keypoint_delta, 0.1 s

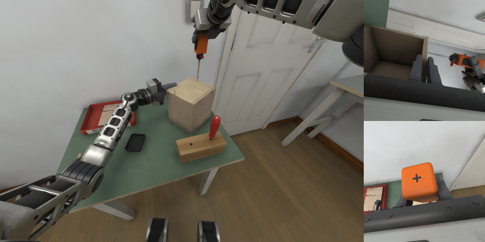R 73 117 575, -24 64 73, 95 0 31, 42. L -37 297 516, 82 0 58, 0 -100 0, 12. Base. Head 3 46. Camera 476, 0 72 70, 100 0 0

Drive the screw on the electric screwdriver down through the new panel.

R499508502511504500492504493 L501500500500511499500489499
